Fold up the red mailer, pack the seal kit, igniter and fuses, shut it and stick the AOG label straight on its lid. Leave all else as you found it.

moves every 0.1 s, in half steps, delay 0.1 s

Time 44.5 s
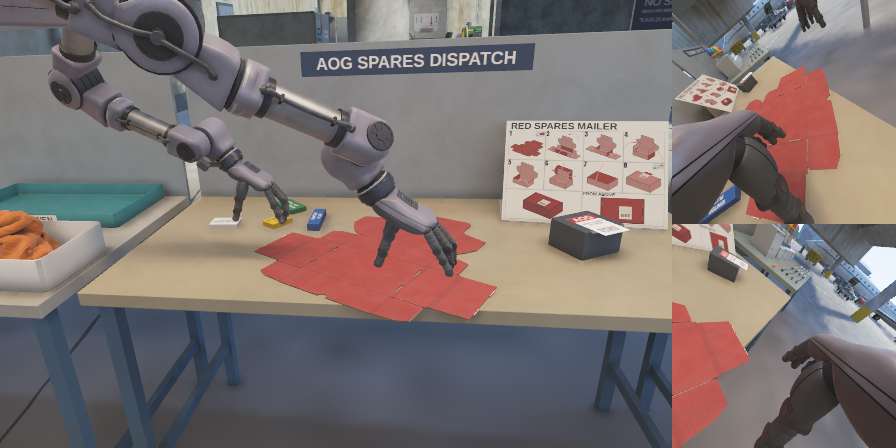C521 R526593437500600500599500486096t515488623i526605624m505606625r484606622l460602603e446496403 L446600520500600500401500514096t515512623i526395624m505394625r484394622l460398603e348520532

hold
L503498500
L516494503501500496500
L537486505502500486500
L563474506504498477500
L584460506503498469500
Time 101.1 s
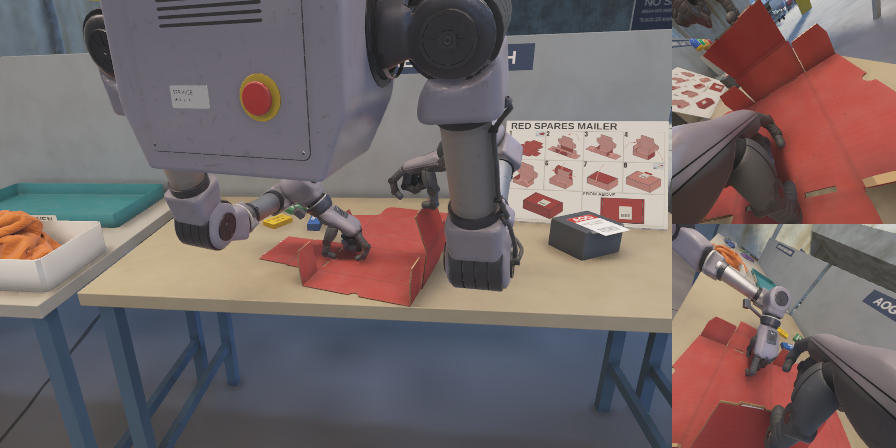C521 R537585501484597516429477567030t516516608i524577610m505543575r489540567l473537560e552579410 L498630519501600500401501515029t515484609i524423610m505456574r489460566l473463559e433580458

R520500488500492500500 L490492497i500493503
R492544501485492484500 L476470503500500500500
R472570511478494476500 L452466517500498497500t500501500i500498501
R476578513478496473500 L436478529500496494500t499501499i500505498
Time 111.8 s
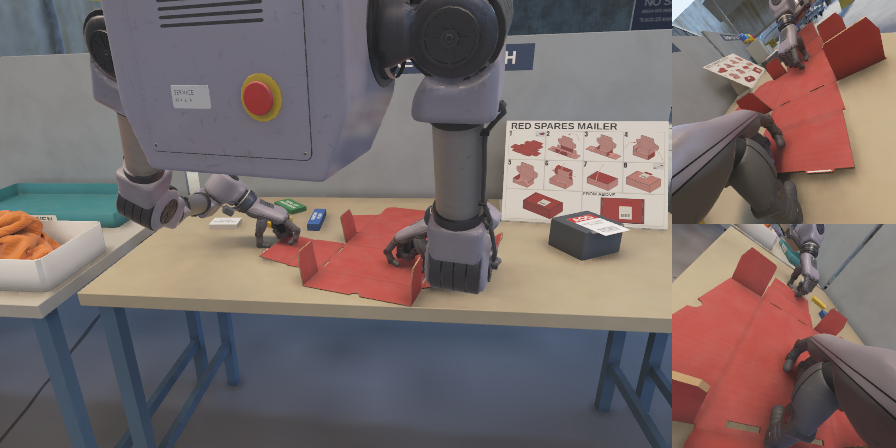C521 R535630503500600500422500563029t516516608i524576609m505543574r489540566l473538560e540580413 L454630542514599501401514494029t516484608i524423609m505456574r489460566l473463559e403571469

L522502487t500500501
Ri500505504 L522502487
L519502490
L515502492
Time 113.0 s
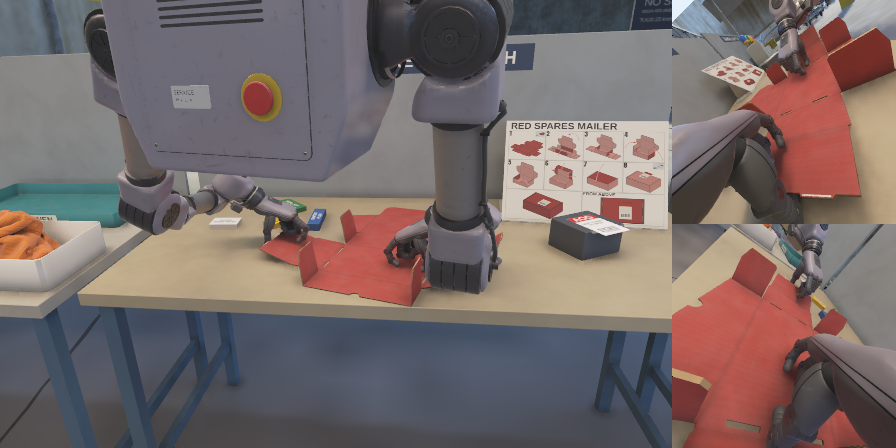C521 R535630503499600500422499563028t514516608i524576609m505543574r489540566l473538560e540580413 L460627539514599501401514494030t516484609i524423609m505456574r489460566l473463559e404573467

Rt499498503
hold
Ri501508504 Lt499500499
Rt500497502 L500498500
L500488500
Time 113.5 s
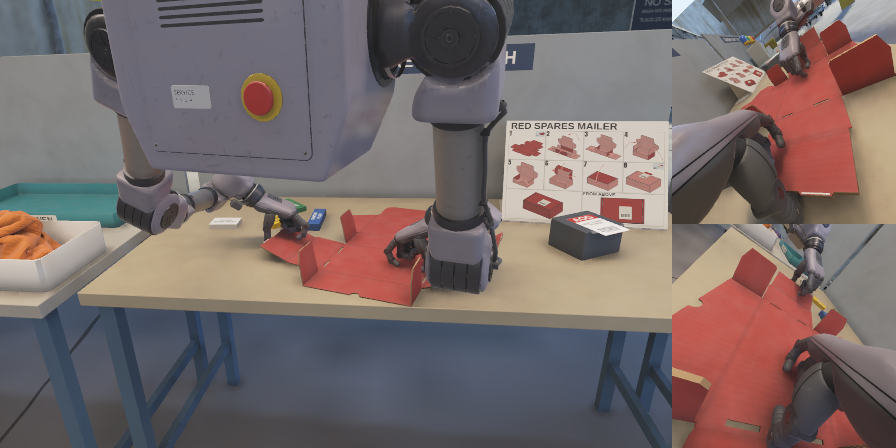C521 R535630503499600500422499563028t514517608i524576610m505543574r489540566l473538560e540580413 L460625539514599501401514494030t516484608i524423609m505456574r489460566l473463559e403573467

L503478500
L504470498
Rt500497502 L507464495
Ri501508503 L511458493
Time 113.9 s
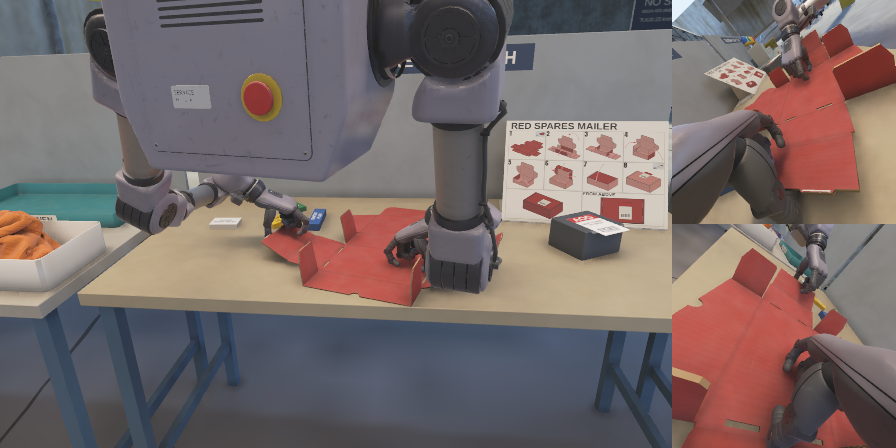C521 R535630503499600501422499563028t515516608i524576610m505543574r489540566l473538560e540580413 L461621539514599501401514494029t515484608i524423609m505456574r489460566l473463559e403573467

L518452491t500499500
Rt501497502i501509503 L523444488
L530438486
Rt501496502 L538436483t501500500
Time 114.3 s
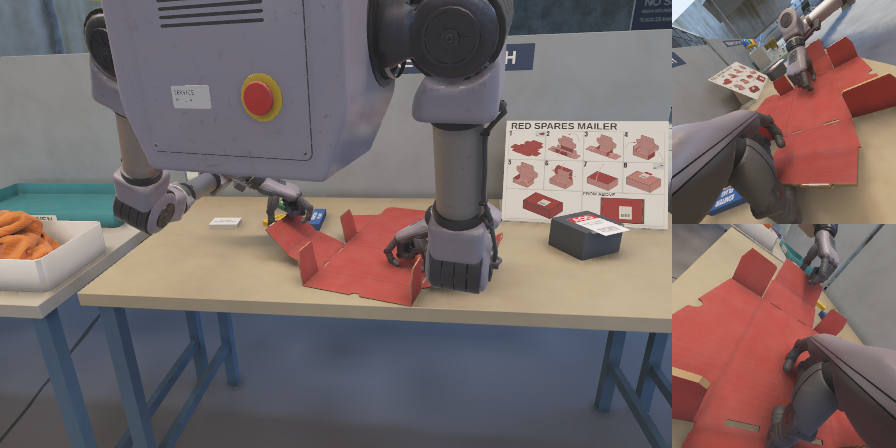C521 R535630503500600501422499563029t515516608i524577610m505543574r489540566l473538560e540580413 L465610537514599501401514494029t515484608i524423609m505456574r489460566l473463559e402572467

L548436478
L561438471
L571444466
L581458461
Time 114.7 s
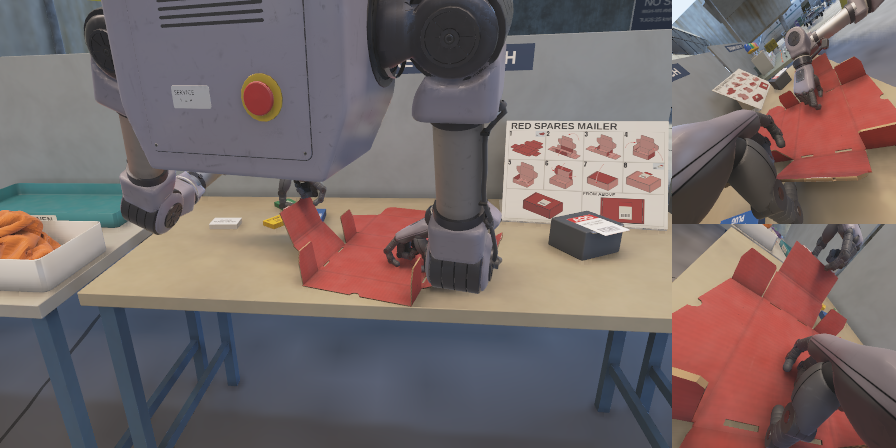C521 R535630503500600501422499563029t516516608i524577610m505543574r489540566l473538560e540580413 L474598533514599501401514494029t516484608i524423609m505456574r489460566l473463559e406573467

L583472461
L578488464
L568498466
Rt499496502 L555504473
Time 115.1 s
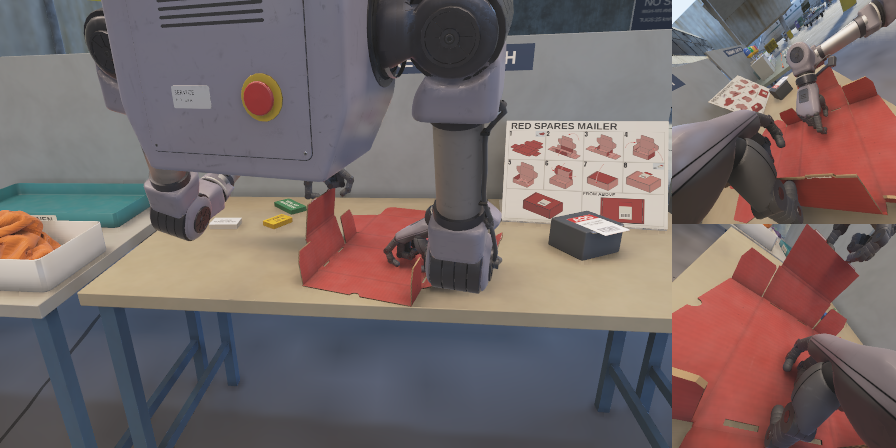C521 R535630503500600501422499563030t516516608i524578610m505543574r489540566l473538560e540580413 L493592524514599501401514494029t516484608i524423609m505456574r489460566l473463559e424578464

Ri500507503 L538502480500500497500
L511478493501500490500
L487452502501502480500
L465444510501512477500
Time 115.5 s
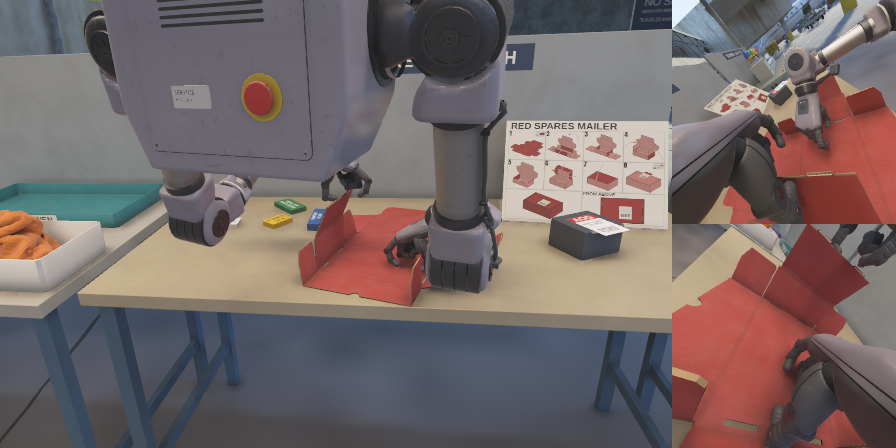C521 R535630503500600501422499563029t516516608i524578610m505543574r489540566l473538560e540580413 L500590521517599501402517494029t516484608i524423609m505456574r489460566l473463559e428578462

R495518493 L454454505501522480500
R488502492498498499500i500506503 L447484473500524497500
R478482489500494500500 L445512435501520517500
R469466490502490501500 L448528413504518527500
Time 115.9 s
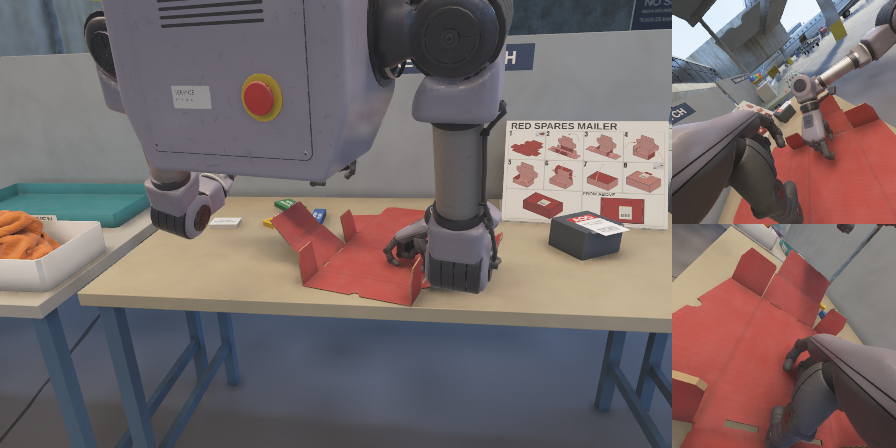C521 R534629503500600500421500562034t515513610i524581612m505543574r489540566l473538560e539581412 L490582519526597499404526508029t516484608i524423609m505456574r489460566l473463559e416577464

R469456497502488501500t501502499i500497499 L449528412504518529500
R467456508500486500500t501503498i500494497 L449528415504520529500
R464462511500484500500 L452526420502518528500
R463470513500482500500 L469518450500512518500
